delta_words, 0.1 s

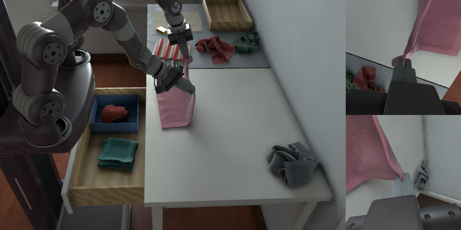R 81 715 923, 79 61 4, 61 -79 3, 3. L 70 714 1155, 29 96 1, -96 29 -5, 3. Base. Camera 1015, 1 67 74, 100 -2 0

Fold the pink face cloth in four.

R right 11 down 10 away 1 tipaway 0 close 3 L right 11 down 10 away 1 tipaway 0 open 2 B500500500
